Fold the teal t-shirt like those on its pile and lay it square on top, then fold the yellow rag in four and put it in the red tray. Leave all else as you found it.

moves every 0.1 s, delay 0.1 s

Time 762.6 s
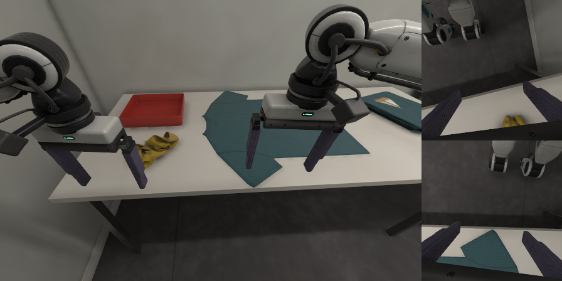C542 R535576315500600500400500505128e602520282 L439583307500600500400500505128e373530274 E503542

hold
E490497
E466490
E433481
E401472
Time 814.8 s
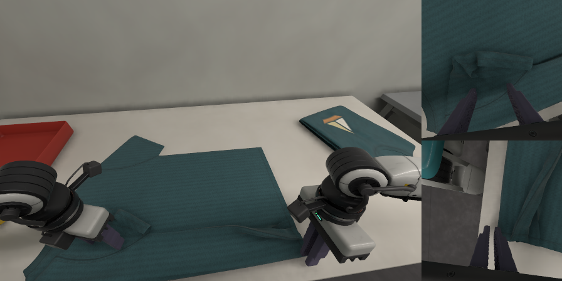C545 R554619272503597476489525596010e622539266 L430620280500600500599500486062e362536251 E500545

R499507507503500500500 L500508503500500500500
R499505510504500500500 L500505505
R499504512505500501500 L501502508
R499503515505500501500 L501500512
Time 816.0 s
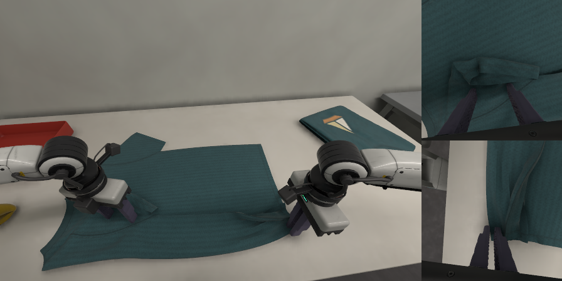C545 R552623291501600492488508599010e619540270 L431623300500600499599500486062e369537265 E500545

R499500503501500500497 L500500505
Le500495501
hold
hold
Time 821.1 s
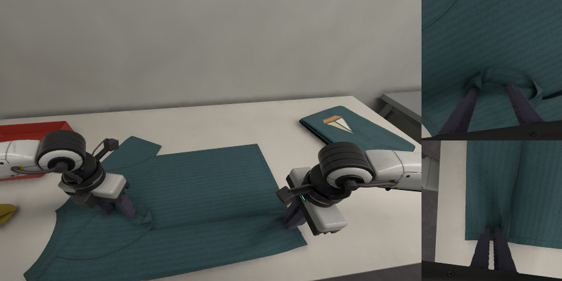C545 R550621292500600500488500599008e620539270 L430622300500600500599500486062e367536262 E500545

R499500506 L501500507
R499500508 L501500510e503496507
R498499511 L501500514
R498499512 L501500516
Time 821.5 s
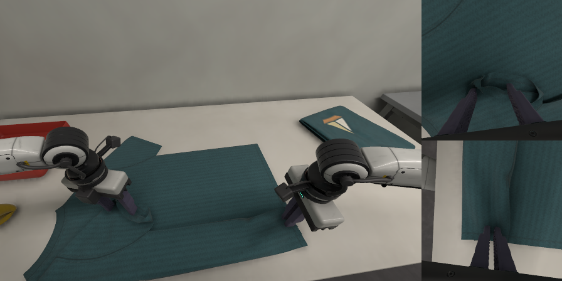C545 R549621295500600500488500599008e619539271 L430621304500600500599500486062e369535265 E500545

R498499513 L501500517
R498500514 L501500518
R498500515 L501500519
R497499516500500500505 L500500519
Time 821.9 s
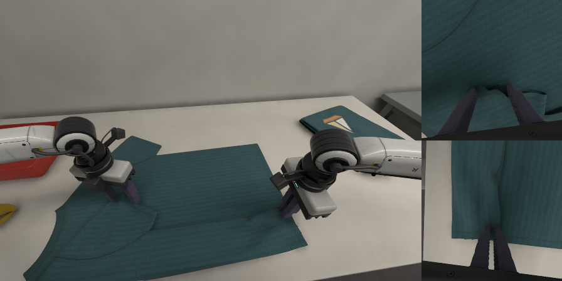C545 R548620301500600500488500599008e617539274 L430621311500600499599500486062e372535269 E500545

R497497518 L499500518
R496496521501500500510 L498500517501501500497
R494494526 L497498518501507500500
R493491530500500500505e485493516 L496495519500513500500
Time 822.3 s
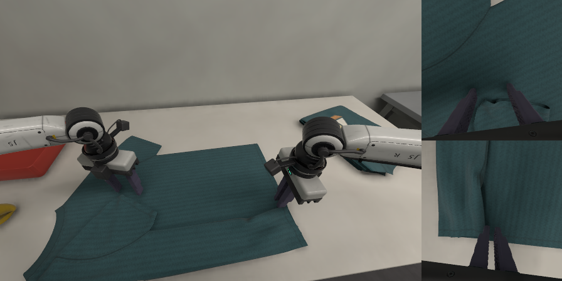C545 R546619309500600500488500599018e613539279 L430621319500600500599500484062e374535273 E500545

R493489532 L494491520500515500500
R493489532500500500505 L492488521500516500494
R494490529 L491487520500516500500
R494491526501500500506 L492487518500516500497
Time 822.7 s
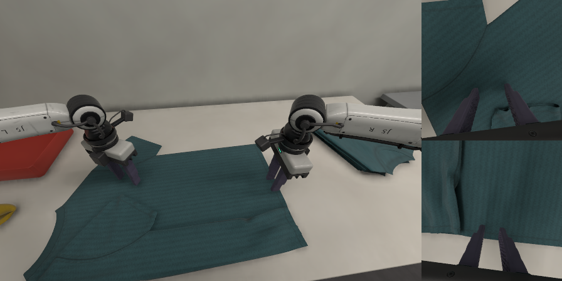C545 R543615323500600499488501599029e606536285 L427617328500600500592500461053e376534275 E500545

R496493520 L493490513501516500500
R497495513 L495493508500515500500
R498497506 L497497504500509500500
L500499502
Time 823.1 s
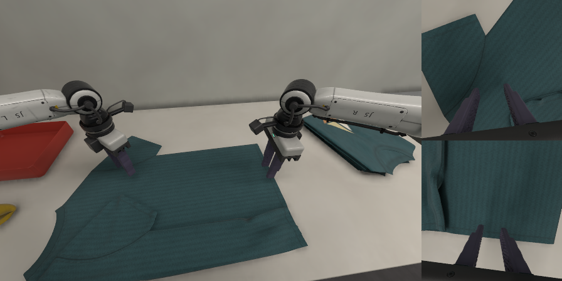C545 R541612331500600500488500599035e602536288 L424613333500600499581499442050e377533276 E500545

hold
hold
R500501504 L498501504500506500497
R499502508500499500500 L496501510500512500496
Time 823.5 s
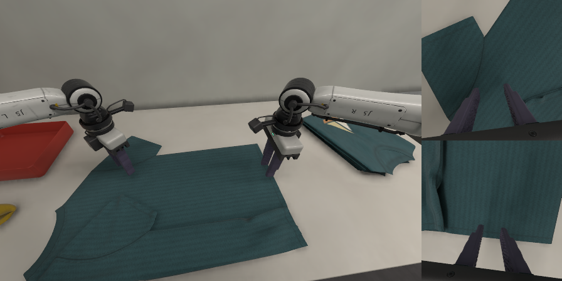C545 R541612331500600500488500599035e602536288 L424613333500600500580500440050e377533276 E500545

R498504514 L494503517500514500500
R497505519500499500500 L492504523500514500500e510498510
R496505525500499500500 L490505529500514500500
R496506528 L488504534501515500496
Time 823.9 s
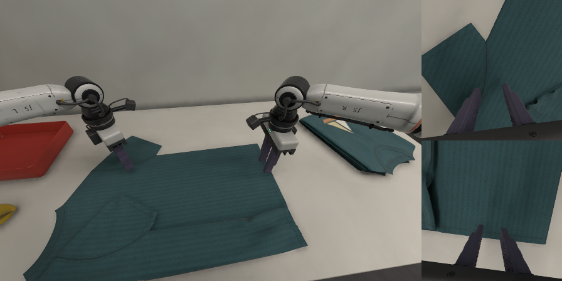C545 R540613338500600499487501599035e597537292 L421614341500600499565499424046e381533281 E500545

R495506530501499500500 L487505536501515500500
R495507531 L487505538501514500500
R495507531501499500500 L487506537501514501500
R496506529 L488506536501514501496
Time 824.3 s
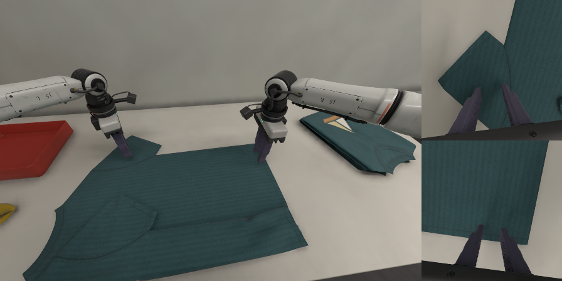C545 R538616351500600499485501599035e587539297 L415616357501600499547499412042e391536289 E500545

R496505526501499500500 L489505532501515500500
R497505522 L491504527501515500500
R497504516501499500500 L493503519501514501500
R498502510 L496502513501513501500
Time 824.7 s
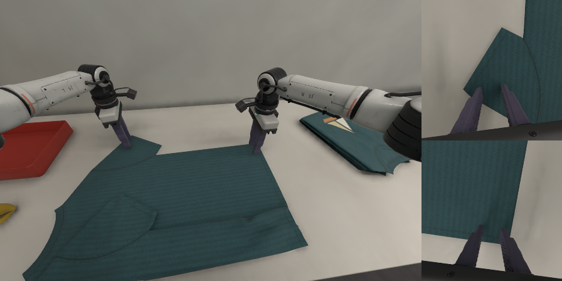C545 R537618362500600500484500599035e577541300 L411618370501600499527499404038e405540297 E500545

R499500505 L497501507501508501500
L499500503500503501497
L500500501500501500497
L500500500500500500497
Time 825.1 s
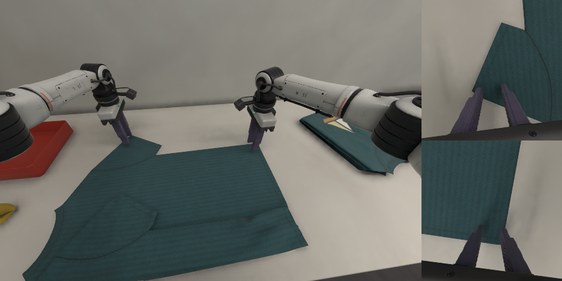C545 R536618364500600500484500599035e576541300 L410618372500600500516500401038e410541298 E500545

L499500500500500500497
hold
hold
hold
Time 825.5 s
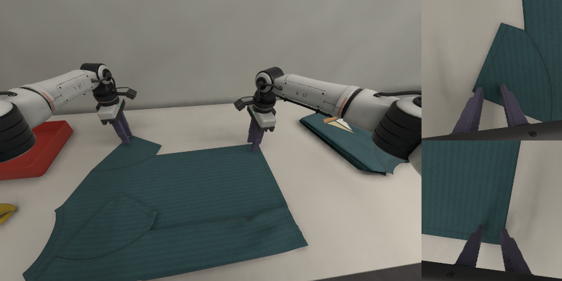C545 R536618364500600500484500599035e576541300 L410618372500600500516499401035e410541298 E500545

R504503502 L500503502
R507507504 L499507504
R508510505 L500509505
R508510505 L500510504
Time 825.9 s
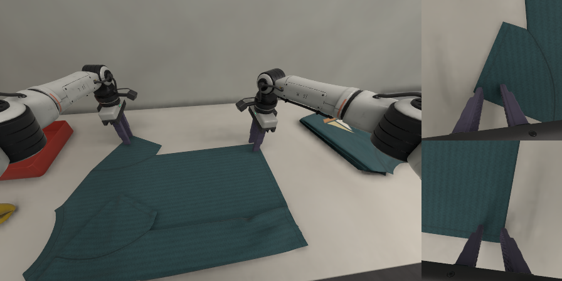C545 R539621365500600500484500599035e576542300 L410621374501600499516499401035e416543300 E500545

R505508503 L500508502
R501506501 L500506501
R499504500 L500505500
R500503500
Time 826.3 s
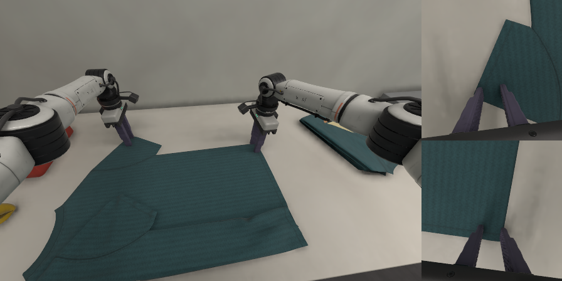C545 R540623366500600500484500599035e575544301 L410623374500600500516500401035e421545301 E500545

R500503500 L500504500
hold
hold
R500503500499500500496 L500503500500500500495
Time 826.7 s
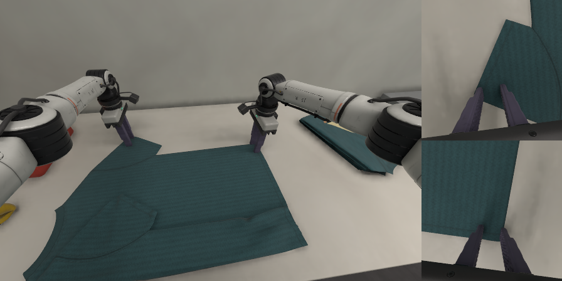C545 R540623366500600500484499599035e575544301 L410623374500600500516500401035e422546301 E500545

hold
hold
hold
R500503500500500500497
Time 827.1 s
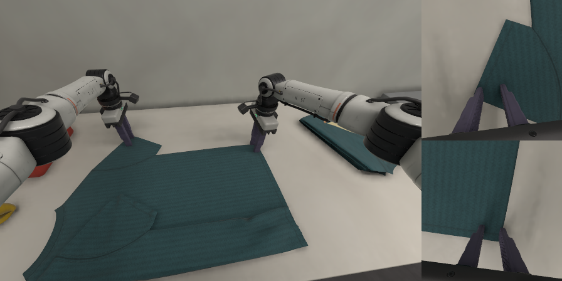C545 R540623366500600500484500599031e574544301 L410623375500600500516500401030e421546301 E500545

hold
R500503500500500500497 L500504500500500500494e493499499
R500503498 L500504498e483497498
R500503497500500500493 L500503497499500500494e482497495
